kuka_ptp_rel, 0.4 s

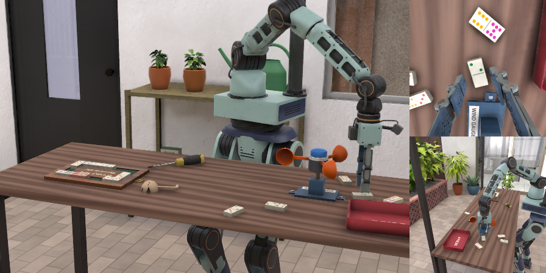R joints -50 58 29 79 -32 51 145, 251 544 49, 0 -1 -100, 84 55 0, 46. Torso joints 386. Base. Camera 1825 1140 590, -78 -58 -24, -60 80 0

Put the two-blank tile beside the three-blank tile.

PTP_REL {A1 0.21, A2 2.45, A3 0.57, A4 -0.83, A5 -2.11, A6 -0.93, A7 1.08}
